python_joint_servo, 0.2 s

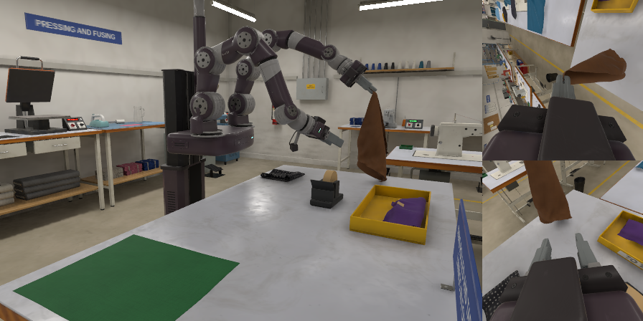R joints 5 5 52 101 124 48 -159, 513 -87 1036, 68 56 -46, 64 -77 0, 50. L joints -11 13 18 81 6 18 -96, 633 75 1222, 75 -17 -64, -63 12 -77, 2. Torso joints 740. Base. Camera 594 -1331 1195, -33 93 -19, 94 33 0
right.servo_j([0.079, 0.084, 0.913, 1.756, 2.162, 0.837, -2.781])
right.gripper.move(0.050)
left.servo_j([-0.184, 0.232, 0.306, 1.420, 0.103, 0.311, -1.671])
left.gripper.move(0.002)
torso.move(0.740)
base.move(0.000, 0.000, 0.000)

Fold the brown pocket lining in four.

right.servo_j([0.080, 0.085, 0.912, 1.756, 2.161, 0.837, -2.780])
left.servo_j([-0.188, 0.196, 0.278, 1.421, 0.049, 0.378, -1.629])
left.gripper.move(0.000)
